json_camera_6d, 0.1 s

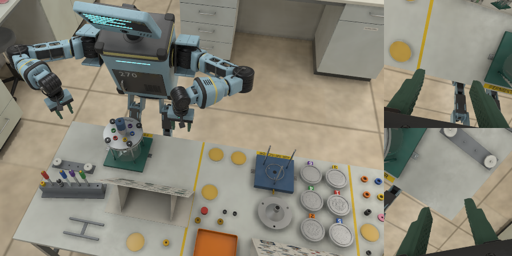R -603 -69 1540, 0 59 81, -79 50 -36, 44. L -49 -1 1484, -1 59 81, -99 -12 8, 60. Base. Camera 1539, 0 -59 -81
{"right": {"position": [-0.603, -0.069, 1.540], "rotation": [0.616, 0.637, -0.464, -0.788, 0.501, -0.358], "gripper": 0.044}, "left": {"position": [-0.049, -0.001, 1.484], "rotation": [-0.148, 0.798, -0.584, -0.989, -0.123, 0.082], "gripper": 0.060}, "base": [0.000, 0.000, 0.000]}

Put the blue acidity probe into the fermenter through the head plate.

{"right": {"position": [-0.603, -0.069, 1.540], "rotation": [0.616, 0.637, -0.464, -0.788, 0.501, -0.358], "gripper": 0.044}, "left": {"position": [-0.049, -0.001, 1.484], "rotation": [-0.148, 0.799, -0.583, -0.989, -0.123, 0.082], "gripper": 0.060}, "base": [0.003, -0.024, 0.106]}
